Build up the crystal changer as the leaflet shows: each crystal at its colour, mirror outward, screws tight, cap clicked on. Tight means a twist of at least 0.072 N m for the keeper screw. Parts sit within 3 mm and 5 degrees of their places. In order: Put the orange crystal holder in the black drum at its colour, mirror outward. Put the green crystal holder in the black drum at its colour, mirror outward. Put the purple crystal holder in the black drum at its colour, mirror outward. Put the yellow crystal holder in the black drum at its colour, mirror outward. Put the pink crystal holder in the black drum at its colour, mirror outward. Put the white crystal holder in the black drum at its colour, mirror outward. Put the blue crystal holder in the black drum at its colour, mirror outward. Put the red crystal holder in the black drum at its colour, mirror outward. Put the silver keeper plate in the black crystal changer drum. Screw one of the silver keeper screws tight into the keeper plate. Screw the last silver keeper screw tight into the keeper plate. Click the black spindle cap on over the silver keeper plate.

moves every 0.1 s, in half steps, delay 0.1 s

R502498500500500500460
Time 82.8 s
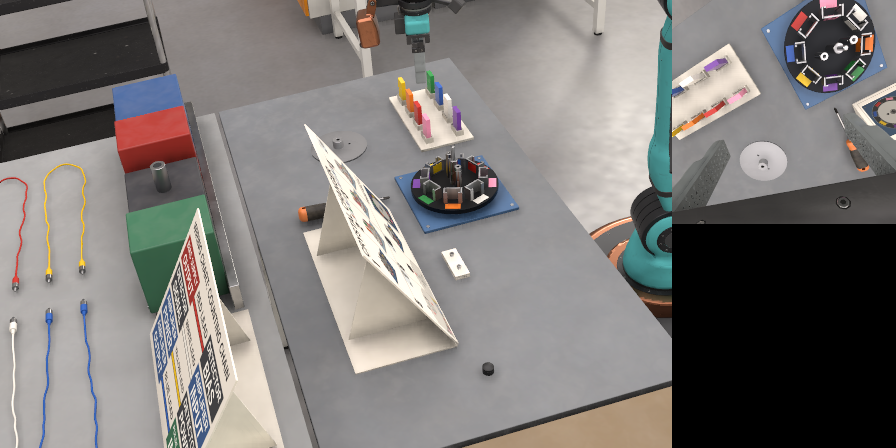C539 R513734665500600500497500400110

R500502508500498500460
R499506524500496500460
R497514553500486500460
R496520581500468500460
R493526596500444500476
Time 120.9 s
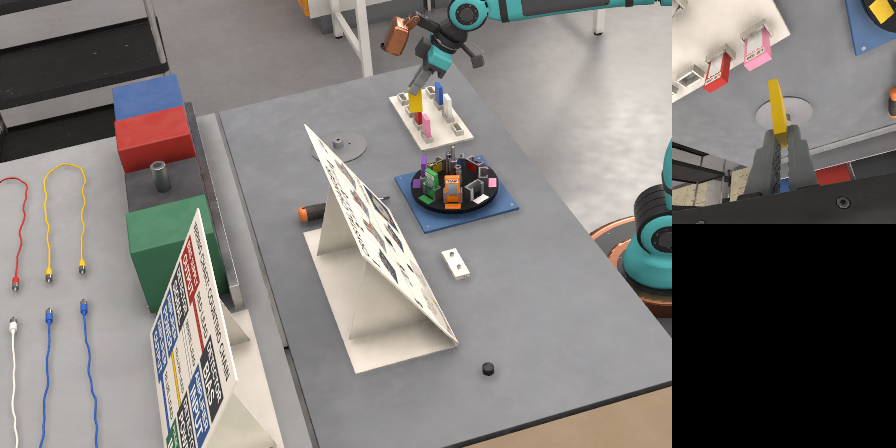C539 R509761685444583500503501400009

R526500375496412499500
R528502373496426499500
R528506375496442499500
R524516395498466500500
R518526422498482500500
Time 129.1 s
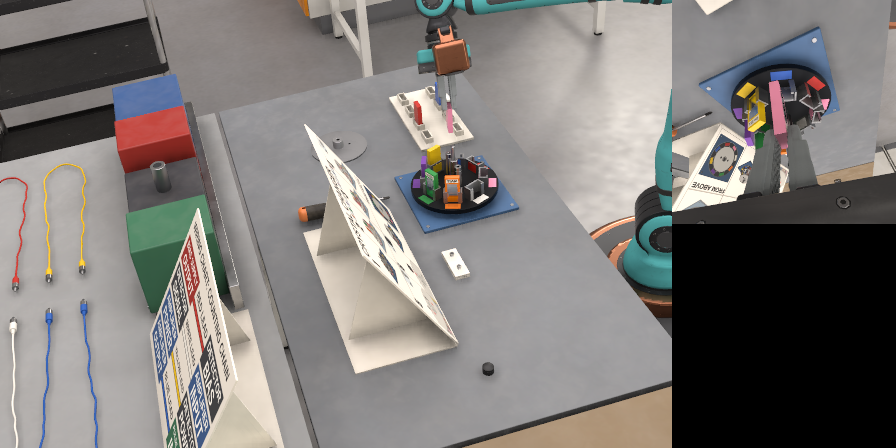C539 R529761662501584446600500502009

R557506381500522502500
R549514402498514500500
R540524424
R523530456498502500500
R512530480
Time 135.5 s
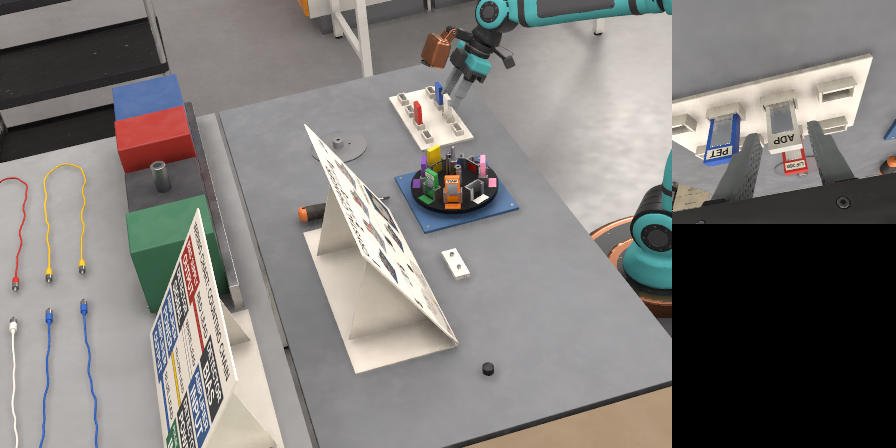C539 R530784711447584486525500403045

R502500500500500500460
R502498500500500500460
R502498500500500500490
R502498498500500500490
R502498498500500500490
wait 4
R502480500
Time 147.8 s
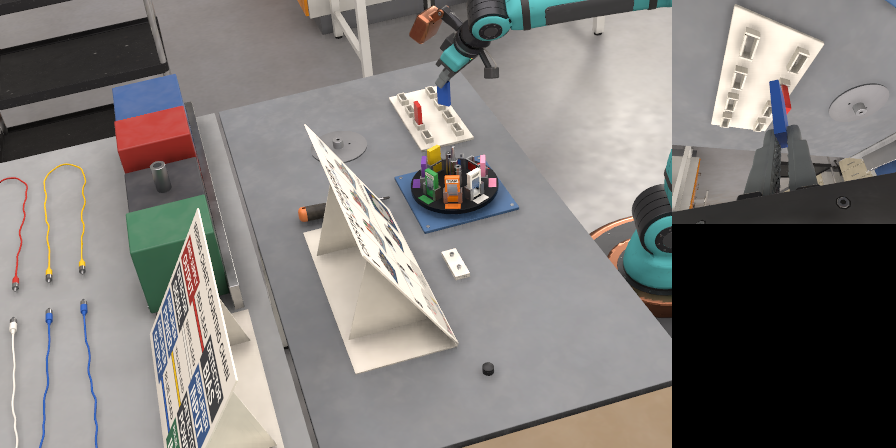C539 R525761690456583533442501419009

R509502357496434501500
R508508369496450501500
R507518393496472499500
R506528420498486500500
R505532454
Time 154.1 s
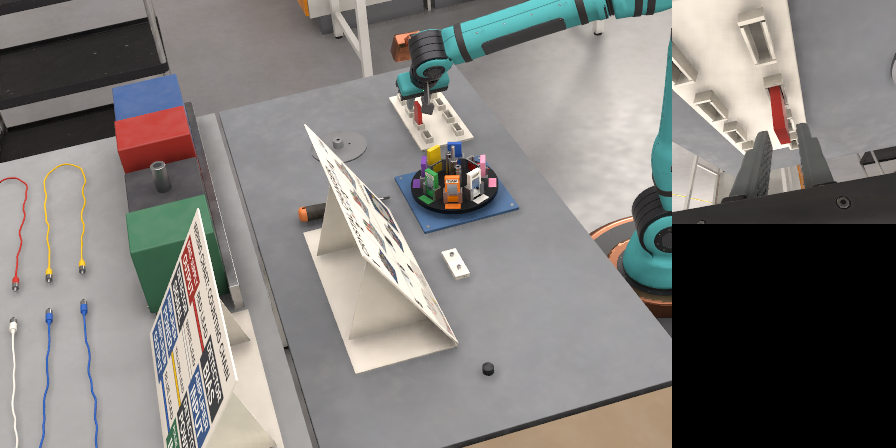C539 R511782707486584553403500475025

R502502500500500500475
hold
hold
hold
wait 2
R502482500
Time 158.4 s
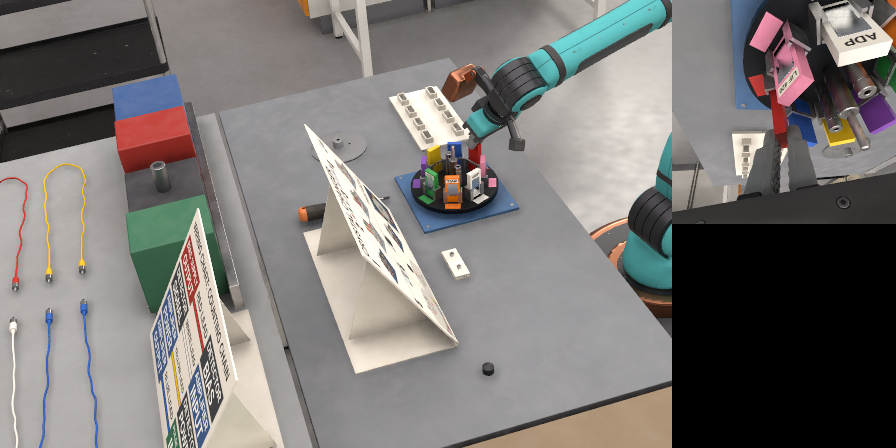C539 R538774648466583544420500440009

R502512500
R502510500
R502508500
R502506500
hold
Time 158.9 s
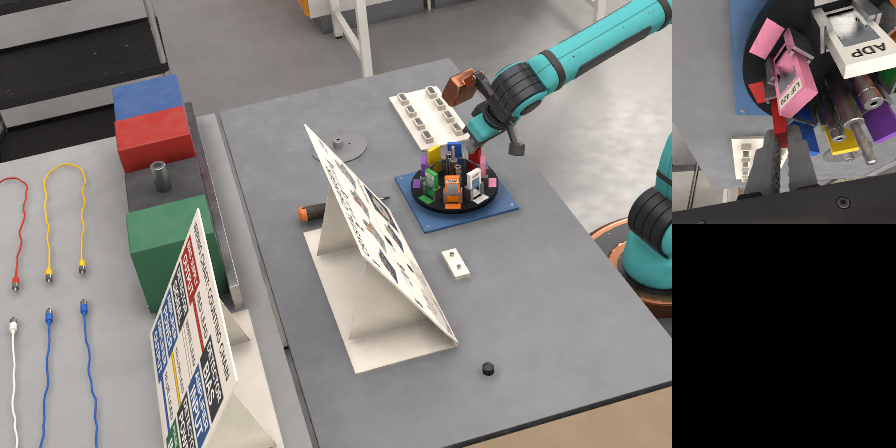C539 R538777648466583544420500440009

R502500500500500500514
R502500500500500500512
hold
hold
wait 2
R502480500
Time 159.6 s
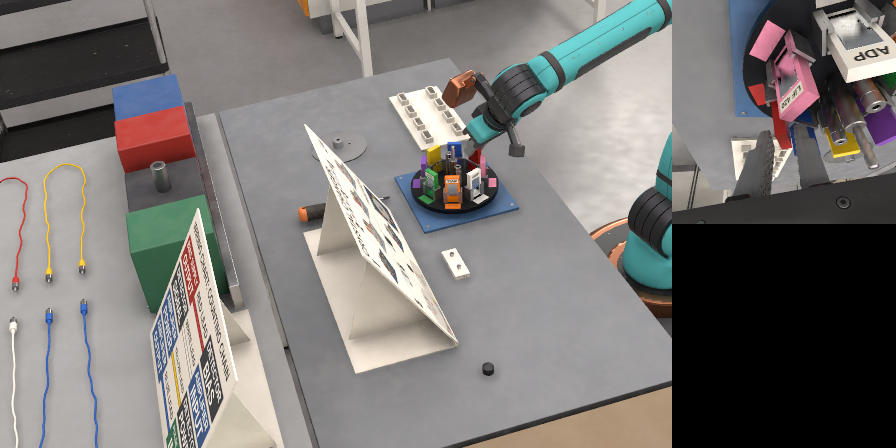C539 R538778648467583544420500440021

R500464502
R488454508
R472456519
R441464537502498500500
R413474554502498500525
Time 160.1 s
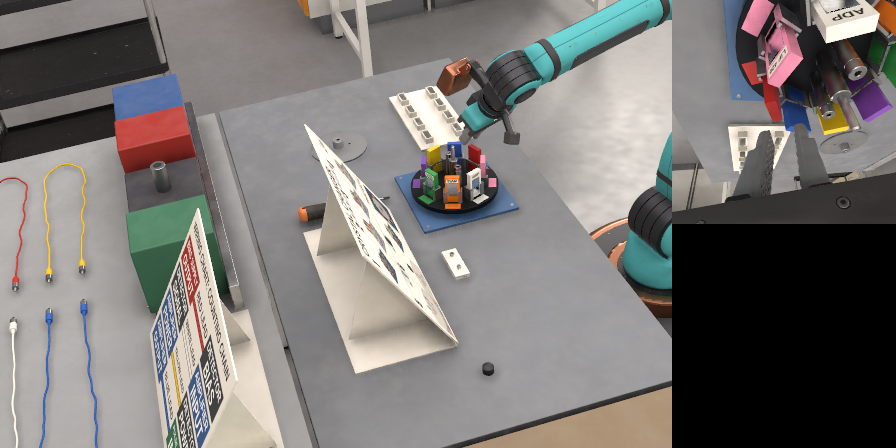C539 R534770650467584543420500440021

R390484567502494500500
R378490575502492502500
R376494577502490502500
R376496577502490502500
R376498577502490502500
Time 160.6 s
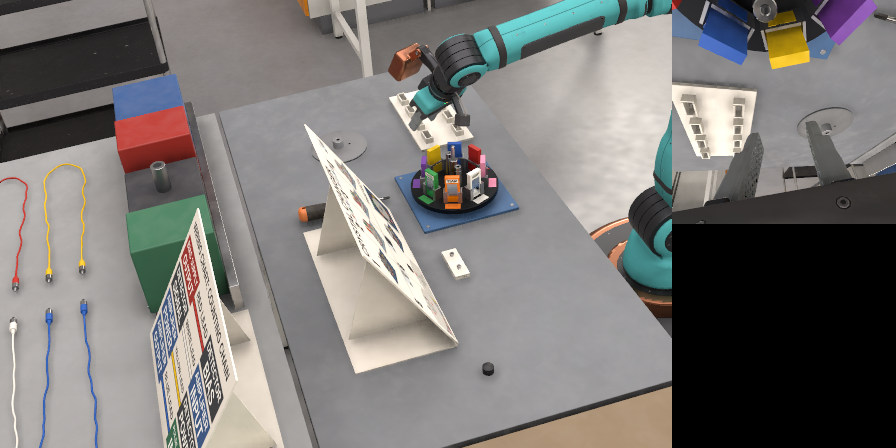C539 R509767666464583542424500435046

R376498579503490505500
R376496579503490505500
R378498575503490505500
R384504570502492502500
R395516564502492502500
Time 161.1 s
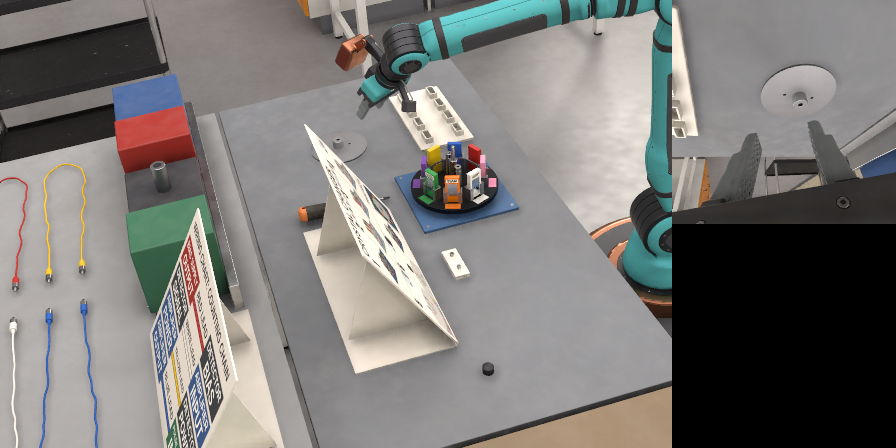C539 R480767683460583540429500430046

R412536553502494502500
R432556543502494502500
R456572528
R474578517502498502500
R489564506
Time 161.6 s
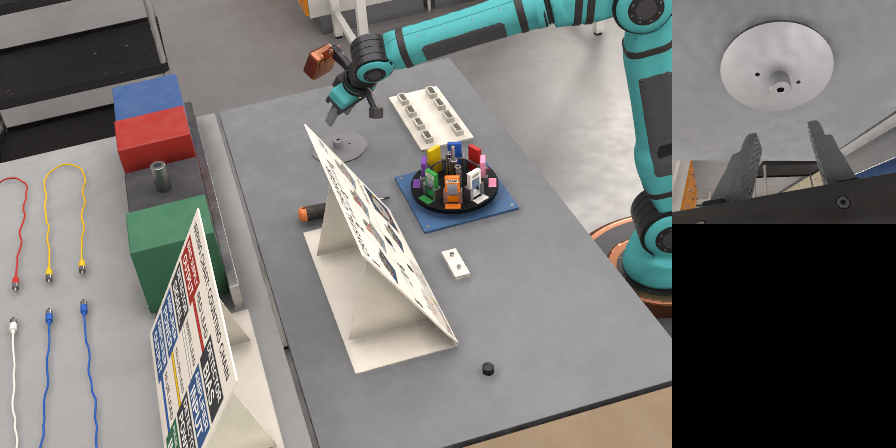C539 R463779694458582539432500427046

R498546502
R502522500
hold
hold
hold
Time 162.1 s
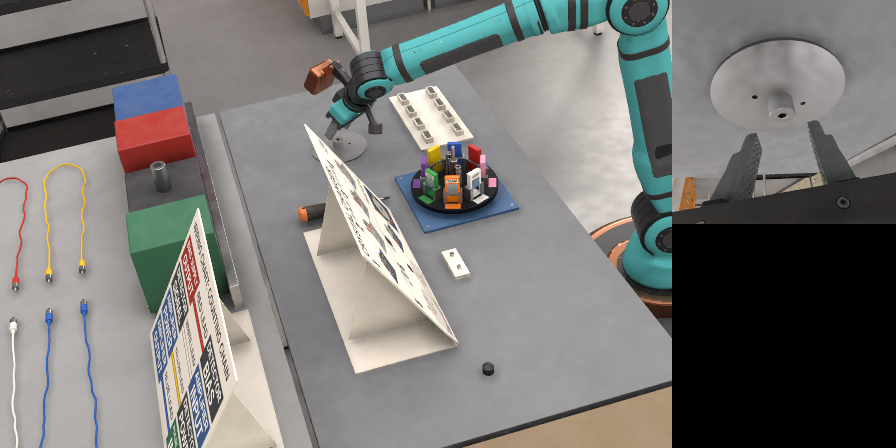C539 R462787695458582539432500427046

R500510498
R498524498
R498534498
R500532498
R502524498
R502516498
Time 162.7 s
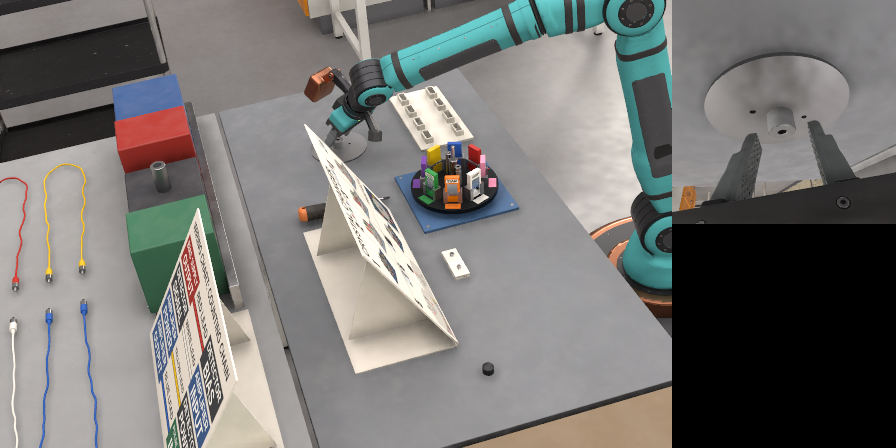C539 R462792694458582539432500427046

R502508500
R502502500500500500460
R502498500500500500460
R502498500500500500465
hold
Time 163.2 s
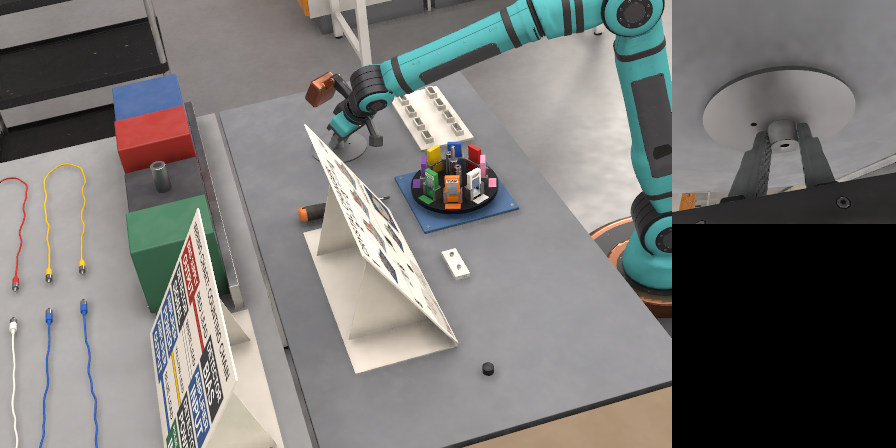C539 R462795694458582539432500427026

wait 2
R502480498
R502458498
R505422495500494500500
R510396492500486500500
R518384483500474502500
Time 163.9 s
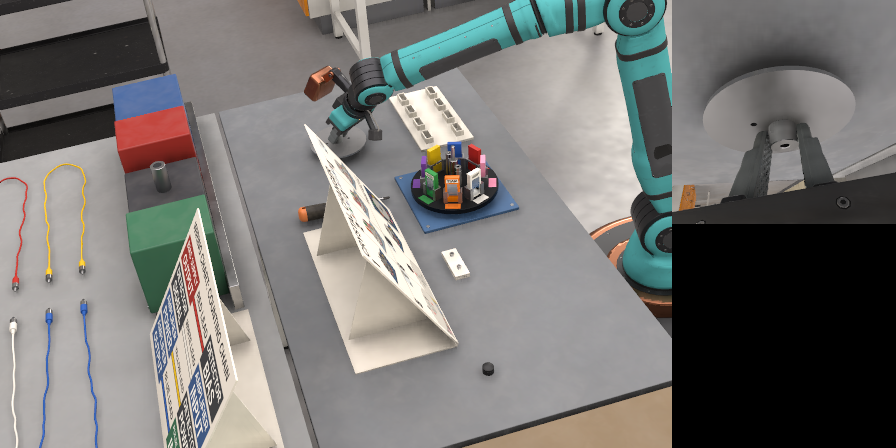C539 R462789694458582539432500426025

R528384473500462502500
R538398463500450502500
R546408454500444500500
R559426443500438500500
R571440433500436500500
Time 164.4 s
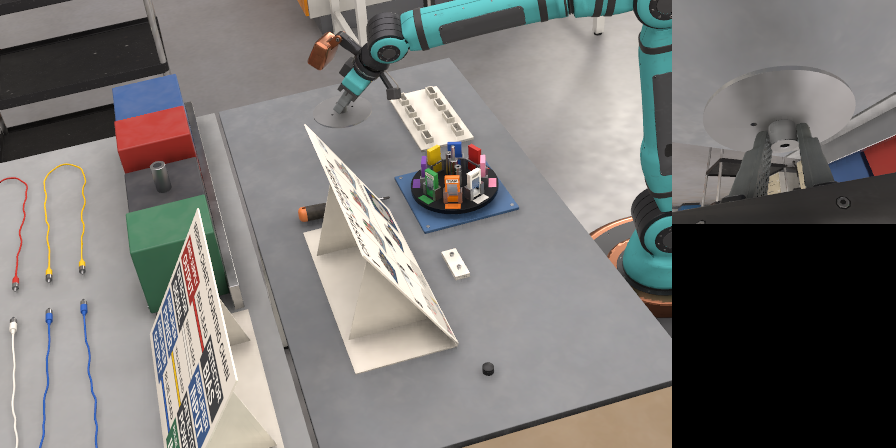C539 R468765687448582524458500409025

R585456423500432502500
R595468415498428500500
R605482407498422500500
R614492401498416500500
R621496396498414500500
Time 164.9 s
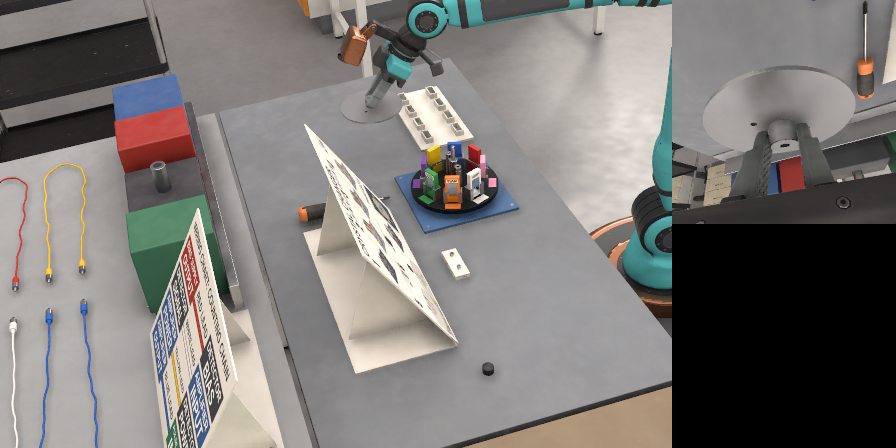C539 R487756670443582494512501401025

R626498395498416498500
R623500397498428498500
R620504404498444498500
R604512419498464498500
R585520436498480498500
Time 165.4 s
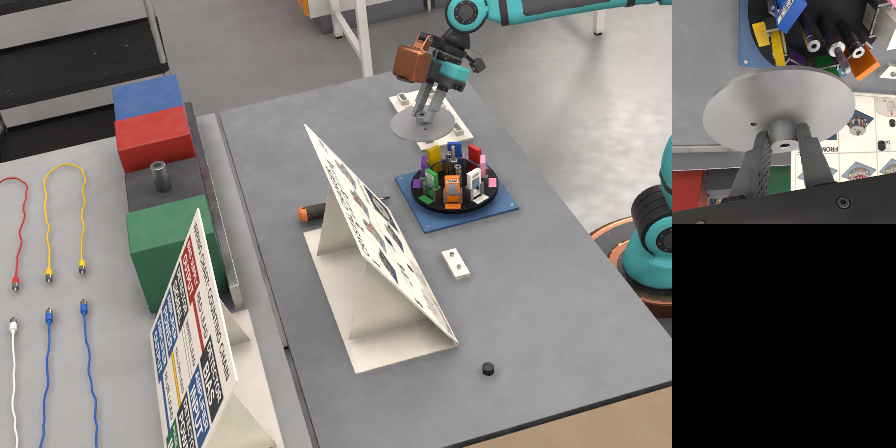C539 R514756647456582463565501424025

R555528458
R531528478
R512520492
hold
hold
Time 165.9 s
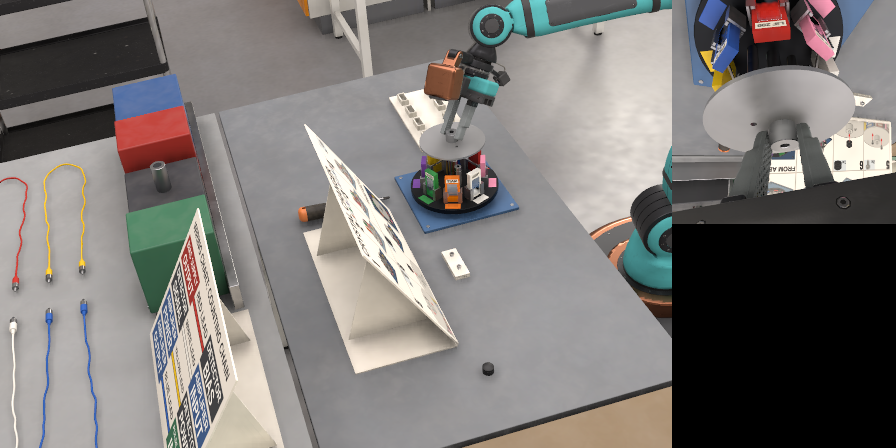C539 R526761637460582459572500430025

hold
hold
R502500500
R502502500
R502506500
R502508500
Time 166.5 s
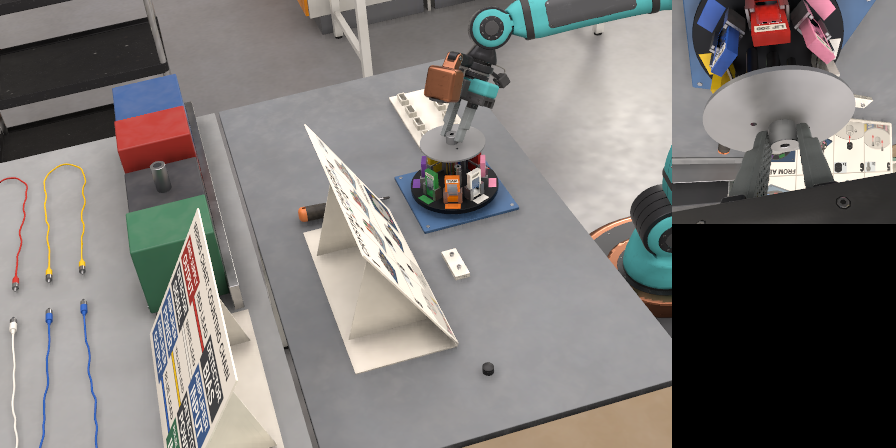C539 R526762637460582459572500430025

R504510501
R504512501
R502512500
R502512500
R502510500
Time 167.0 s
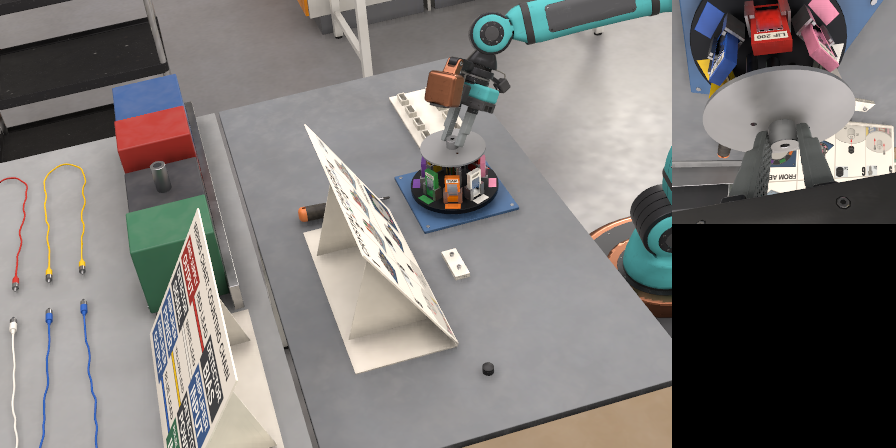C539 R526765637460582459572500430025

R502510500
R502510500
R502510500
R502510500
R502512500
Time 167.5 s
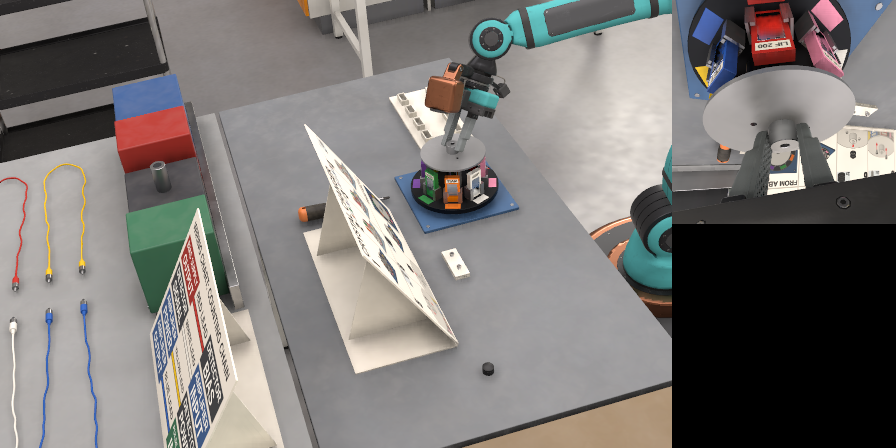C539 R526768637460582459572500430025

R502512500
R504510501
R502508500
R502506500
R502504500
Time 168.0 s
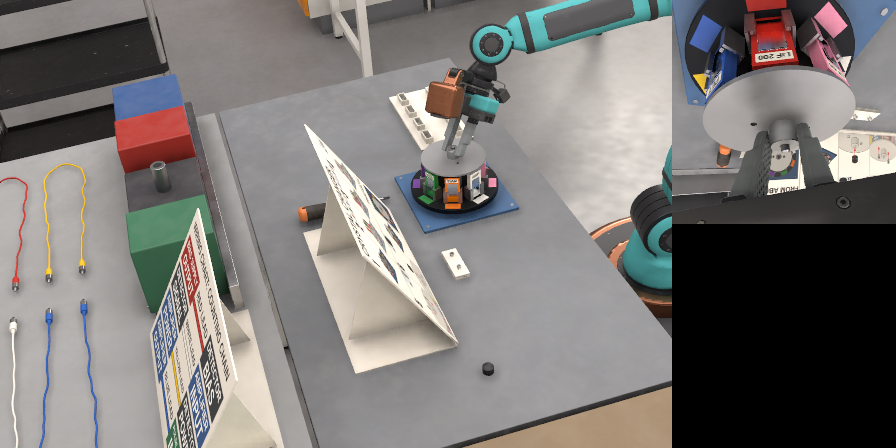C539 R526771637460582459572500430025

R502502500500500502515
R502500500500500502514
hold
hold
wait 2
R502482500
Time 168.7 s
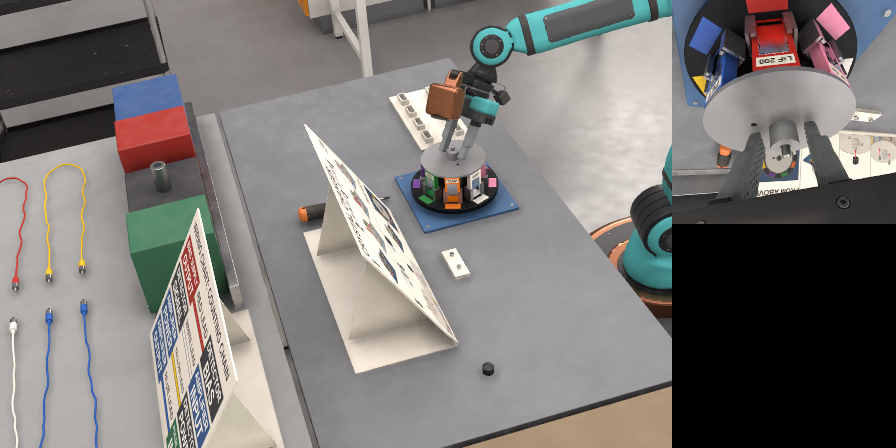C539 R526772637459581459572500430039

R502464498
R503448496
R500446488
R495456464503508496500
R488466436506518493500
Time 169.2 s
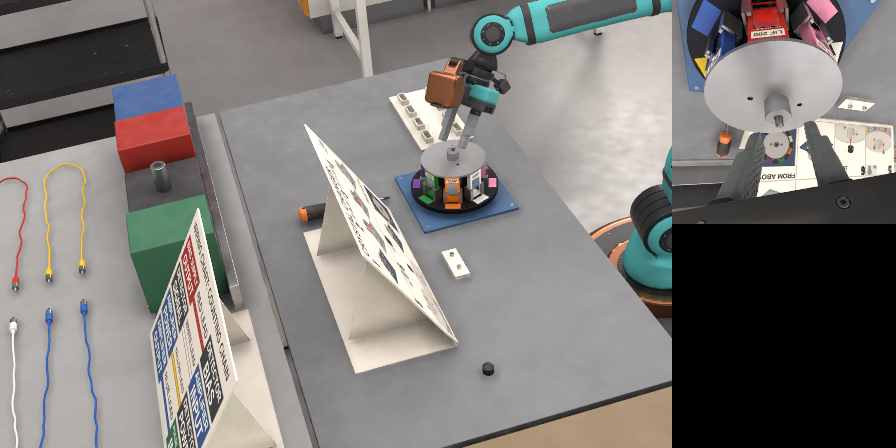C539 R526764636459582459571500430039

R486480418509534487500
R485490415511548484500
R486496418512560482483
R488498420511566478500
R490498420509570475500
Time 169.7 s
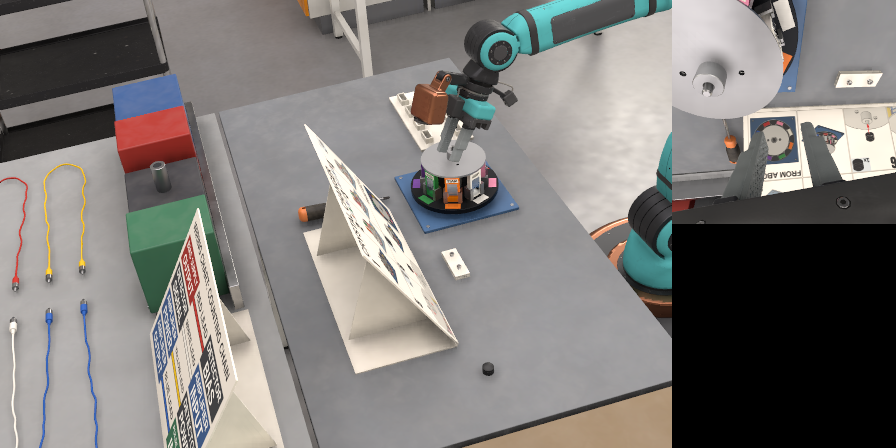C539 R522761618459589480544500410024

R490500418508574471500
R491502412504578468500
R493510413500578469500
R494520417496574471500
R498538430493572472500
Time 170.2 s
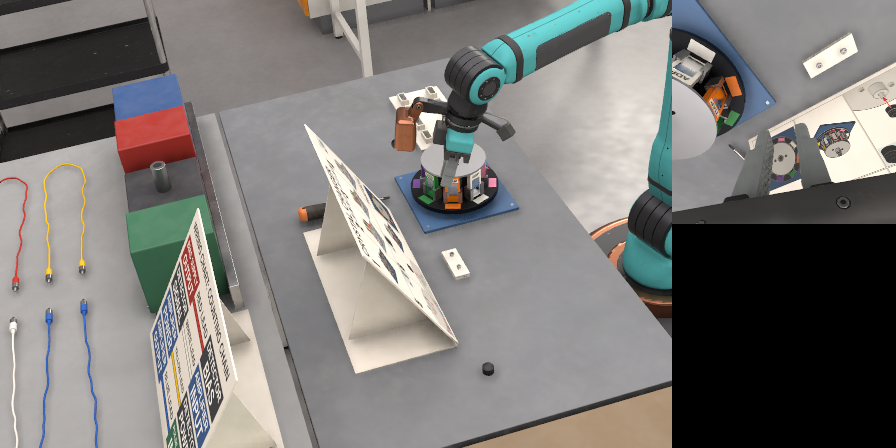C539 R519762599477597503486500401022

R498554440490570471500
R499576453489564475500
R501588464488554479500
R502592478491538486500
R502584488493522493500
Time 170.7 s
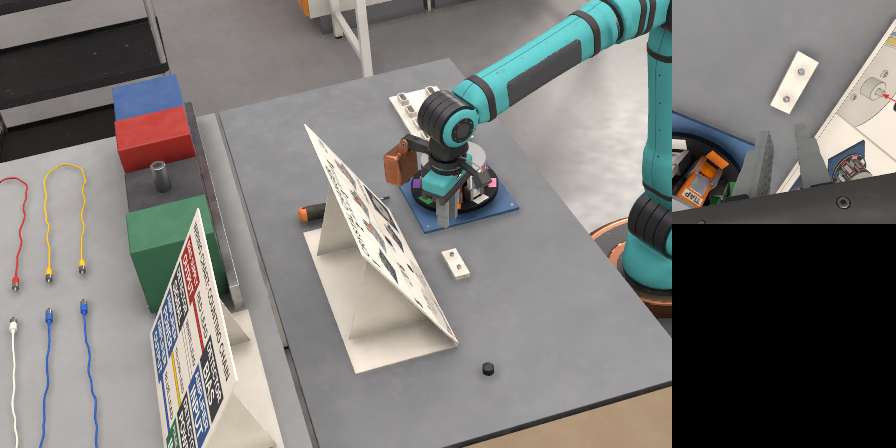C539 R519778586498600502440500420022

R501564496
R502544498
R502520500
R504506503500500500500
R502498502
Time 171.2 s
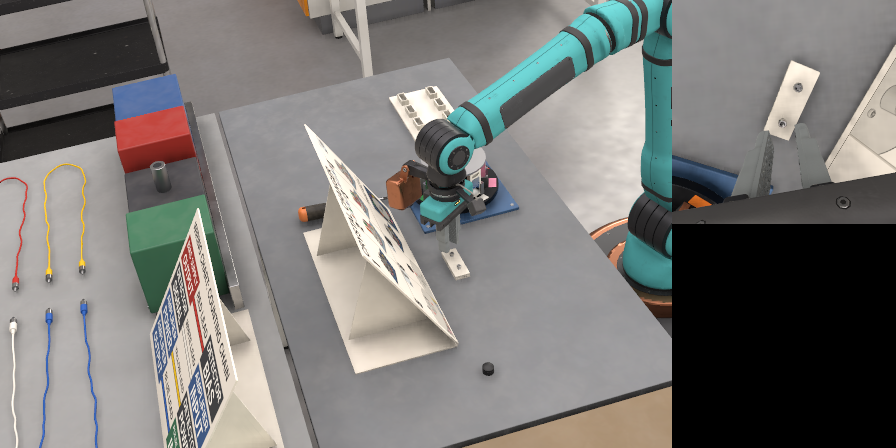C539 R519790585500600500435500424022

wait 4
R502496502
hold
hold
R502508502
R502520502
R502524502
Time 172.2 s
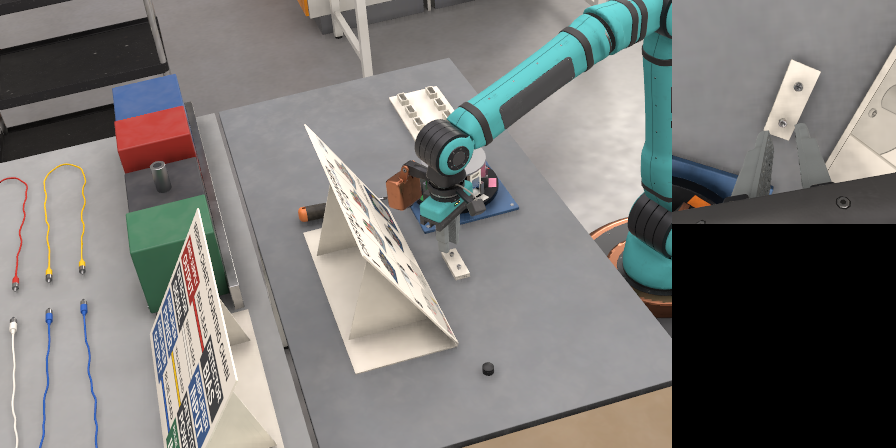C539 R519791585500600500435500424022

R502520502
R504512503
R504506503500500500478
hold
hold
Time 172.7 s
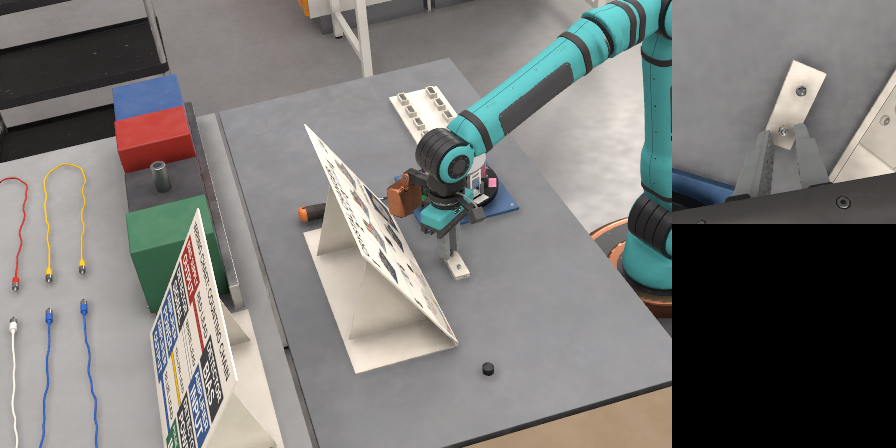C539 R519795586500600500435500424010

hold
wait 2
R502478500
R502456502
R503424507
R502400513
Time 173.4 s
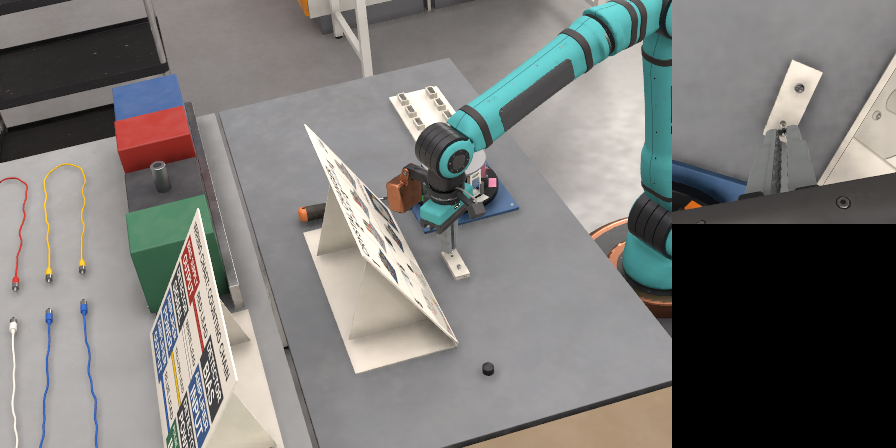C539 R519791586500600500435500424008

R504388521
R504392531500498500500
R505406546
R506418558500498500500
R508436573500498500500
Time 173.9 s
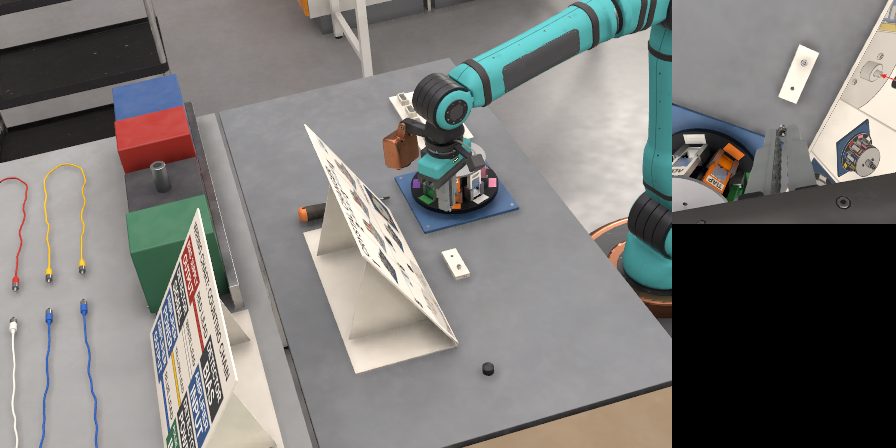C539 R519768592500600500436500423008

R509450586
R510468602500498500500
R511482617500498500500
R512492631502496500500
R512496641
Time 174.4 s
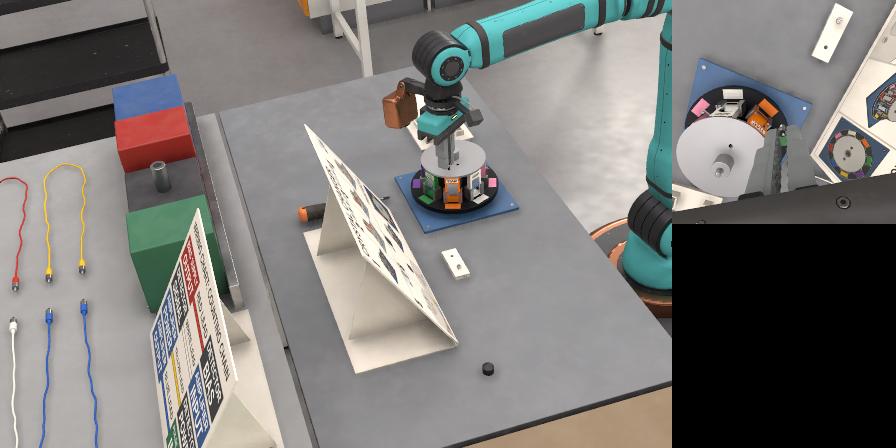C539 R521759614500600499437499422008

R514502644502498500500
R512508633
R509526606
R508544573
R505548538
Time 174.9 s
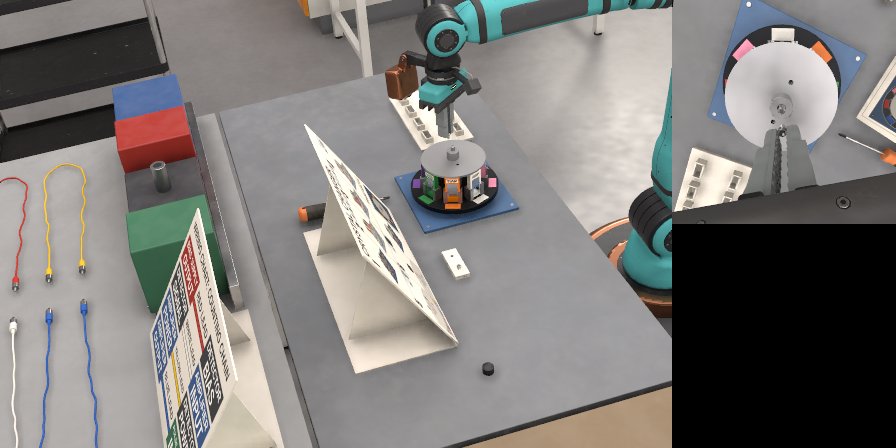C539 R523762642500600499438499422008

R503540515
R502522502
hold
hold
hold
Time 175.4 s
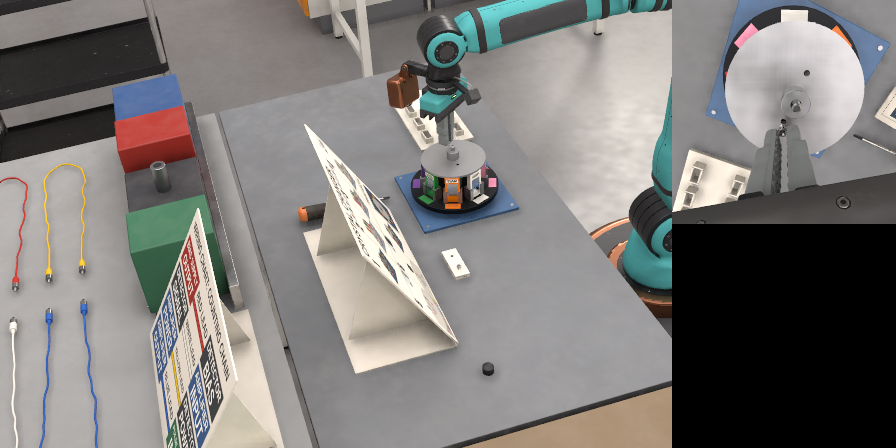C539 R523769645500600500438500422008

hold
hold
hold
R502498498
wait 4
R502502502
R502504502
R502508502
R502510500
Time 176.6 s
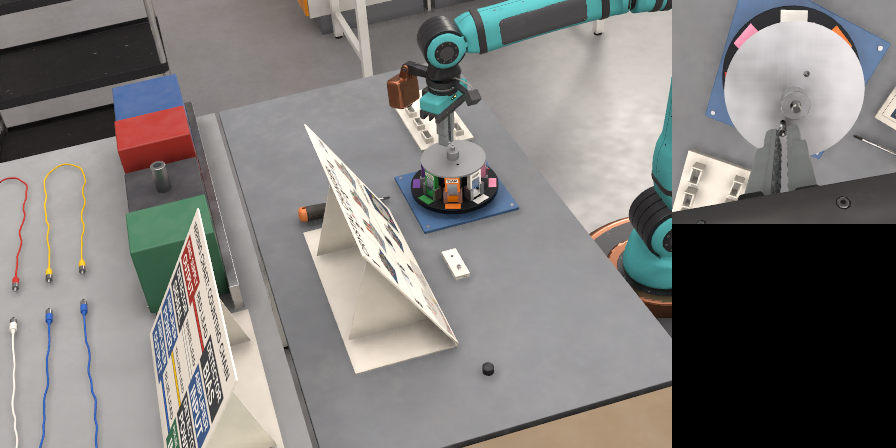C539 R523770645500600500438500422008

R502512500
R502512500
R502510500
R502508500
R502506500
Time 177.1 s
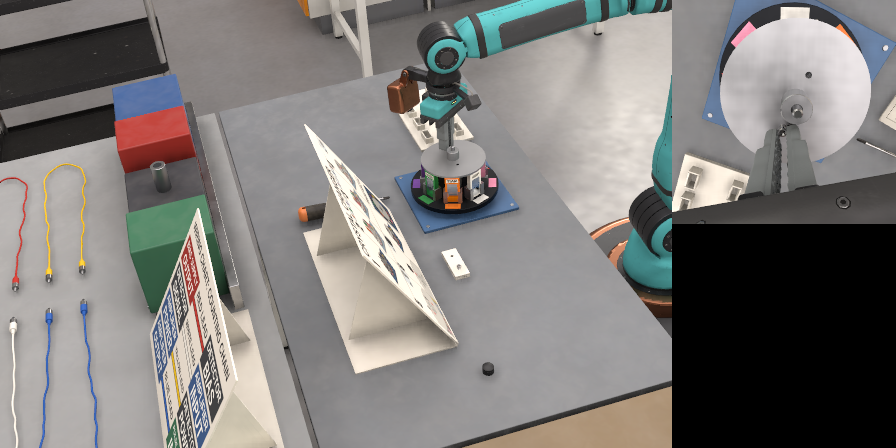C539 R523773645500600500438500422008

R502506500
R502504500
R502498500
hold
hold
